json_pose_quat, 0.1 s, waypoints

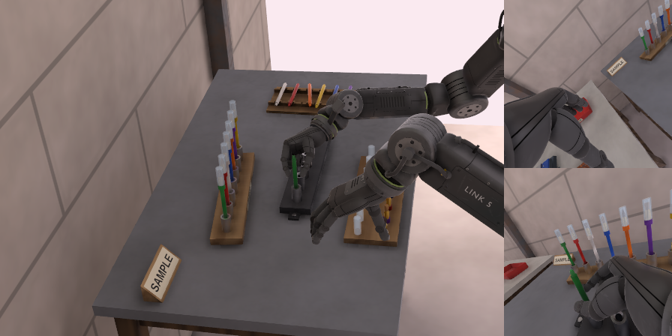R 551 -36 890, -6 87 -49, 100 7 1, 10, tips 13 24 105, 13 55 106, 6 38 58, -8 34 52, -18 34 46. L 363 437 1117, 0 0 -100, -100 0 0, 81, tips 13 10 103, 18 -89 104, 3 -90 105, -11 -90 102, -24 -88 86. Base. Camera 217 1435 1929, 23 -80 -56, -97 -22 -9
{"right": {"position": [0.551, -0.036, 0.890], "rotation": [0.367, -0.586, -0.633, -0.348], "gripper": 0.010, "thumb": [0.013, 0.024, 0.105], "index": [0.013, 0.055, 0.106], "middle": [0.006, 0.038, 0.058], "ring": [-0.008, 0.034, 0.052], "little": [-0.018, 0.034, 0.046]}, "left": {"position": [0.363, 0.437, 1.117], "rotation": [0.001, 0.707, -0.707, 0.000], "gripper": 0.081, "thumb": [0.013, 0.010, 0.103], "index": [0.018, -0.089, 0.104], "middle": [0.003, -0.090, 0.105], "ring": [-0.011, -0.090, 0.102], "little": [-0.024, -0.088, 0.086]}, "base": [0.000, 0.000, 0.000]}

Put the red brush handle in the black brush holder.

{"right": {"position": [0.551, -0.035, 0.890], "gripper": 0.011, "thumb": [0.012, 0.024, 0.105], "index": [0.012, 0.055, 0.106], "middle": [0.005, 0.038, 0.061], "ring": [-0.008, 0.034, 0.054]}, "left": {"position": [0.364, 0.437, 1.117]}}
